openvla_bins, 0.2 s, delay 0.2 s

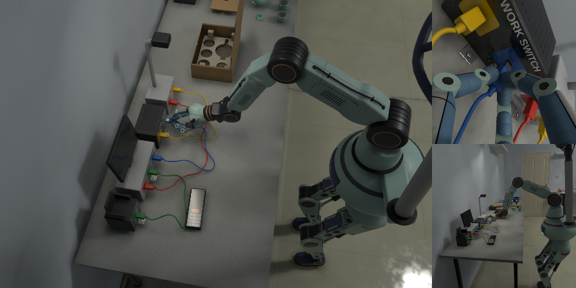R -161 -94 1559, -86 12 49, -8 -99 10, 7, tips 0 -16 146, 2 1 144, -14 8 146. Base. Camera 1338, 1 -53 -85

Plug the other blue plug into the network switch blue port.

124 127 128 128 128 128 0 128 128 128 128 128 128 128 128 128 128 128 128
